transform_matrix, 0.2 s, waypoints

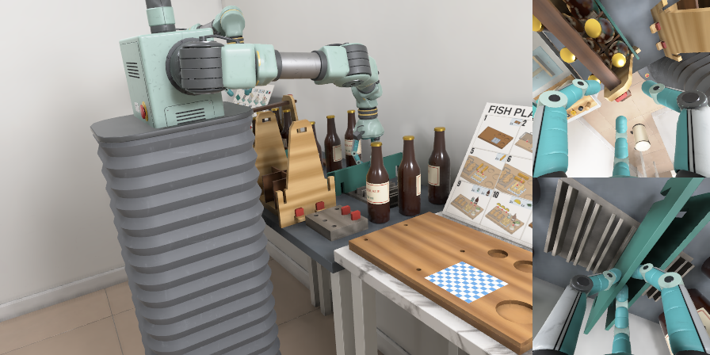R 600 -49 100, 0 0 -100, 0 100 0, 16, tips 0 -8 147, 17 11 147, -17 11 147. L 347 320 348, 0 -3 -100, 0 -100 3, 63, tips 0 39 147, 34 -20 147, -34 -20 147. Base. Camera -257 -1132 538, 39 86 -31, 89 -44 -11
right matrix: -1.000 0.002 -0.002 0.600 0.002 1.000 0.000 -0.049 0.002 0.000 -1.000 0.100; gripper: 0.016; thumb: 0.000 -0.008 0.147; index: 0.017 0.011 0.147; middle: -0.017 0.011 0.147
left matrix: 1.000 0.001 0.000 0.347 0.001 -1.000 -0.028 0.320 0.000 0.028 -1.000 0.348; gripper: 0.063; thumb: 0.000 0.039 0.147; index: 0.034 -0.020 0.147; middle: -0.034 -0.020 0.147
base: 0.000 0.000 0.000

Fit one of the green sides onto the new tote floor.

right matrix: -0.999 -0.050 -0.003 0.593 -0.050 0.999 -0.001 -0.048 0.003 -0.001 -1.000 0.148; gripper: 0.001; thumb: 0.000 0.002 0.141; index: 0.013 0.001 0.144; middle: -0.013 0.001 0.144
left matrix: 1.000 0.001 0.001 0.347 0.001 -1.000 -0.027 0.320 0.001 0.027 -1.000 0.348; gripper: 0.062; thumb: 0.000 0.040 0.146; index: 0.035 -0.020 0.147; middle: -0.035 -0.020 0.147
